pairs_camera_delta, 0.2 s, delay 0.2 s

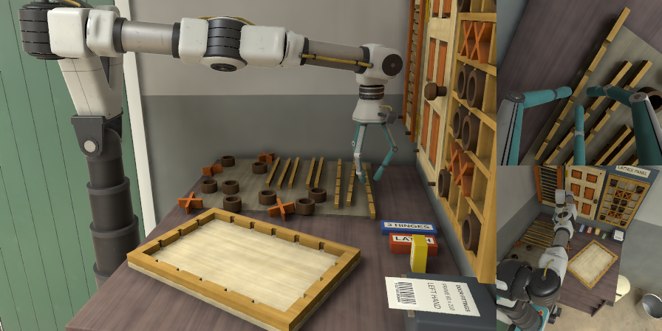R 308 28 1127, 4 95 32, -98 -2 18, 27, tips 0 -21 200, 17 10 200, -17 10 200. Base. Camera 458, -4 -95 -32

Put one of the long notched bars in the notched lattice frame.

position x=-1 y=+9 z=+2 rotation rx=+0.0 ry=+0.1 rz=+0.0 thumb thumb_x=+0 thumb_y=+1 thumb_z=+0 index index_x=+0 index_y=+0 index_z=+0 middle middle_x=+0 middle_y=+0 middle_z=+0 | base forward=+0 left=+0 turn_left=+0.0
